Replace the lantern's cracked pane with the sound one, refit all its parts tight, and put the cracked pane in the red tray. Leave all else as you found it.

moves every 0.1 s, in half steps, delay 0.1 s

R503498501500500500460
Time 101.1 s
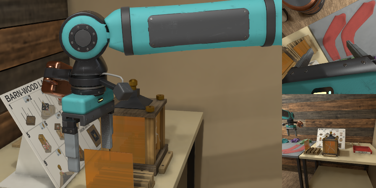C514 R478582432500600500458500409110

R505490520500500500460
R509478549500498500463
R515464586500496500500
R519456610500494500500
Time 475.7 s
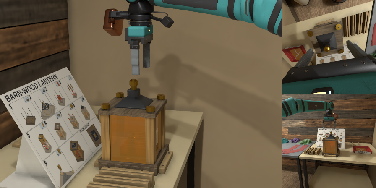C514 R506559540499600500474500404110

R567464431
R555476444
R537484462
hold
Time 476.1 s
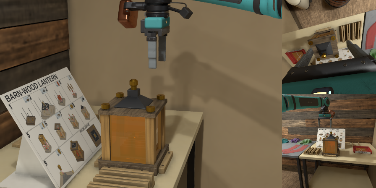C514 R515554530499600500474500404110

hold
hold
hold
hold
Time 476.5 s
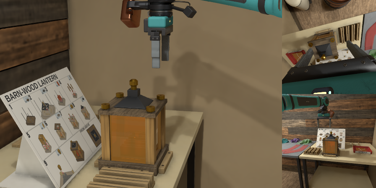C514 R517554529500600500474500404110

hold
hold
hold
hold
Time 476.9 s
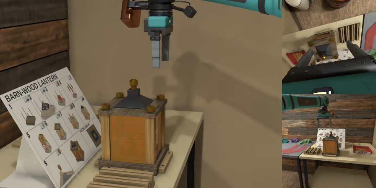C514 R517554529500600500474500404110

hold
hold
hold
hold
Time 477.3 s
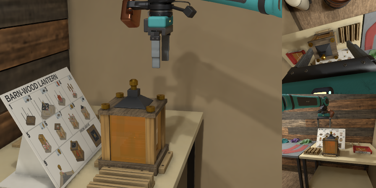C514 R517554529500600500474500404110

done
